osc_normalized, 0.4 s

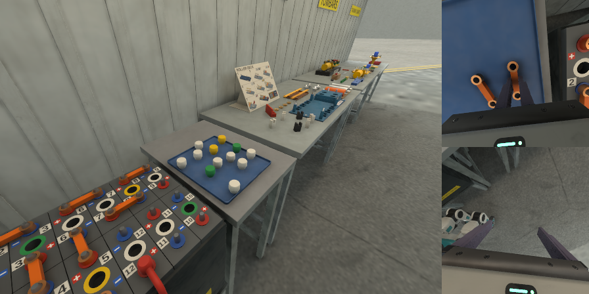R 302 -527 208, 0 0 -100, 0 -100 0, 128. L 288 613 19, 0 0 -100, 60 -80 0, 18. Base. Camera 158 -12 464, 83 -11 -54, -13 -99 0

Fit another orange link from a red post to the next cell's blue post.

[0.000, 0.000, 0.000, 0.000, 0.000, 0.000, -1.00, 0.006, -0.008, 0.123, 0.000, 0.000, 0.000, 0.99, 0.000, 0.000, 0.000]
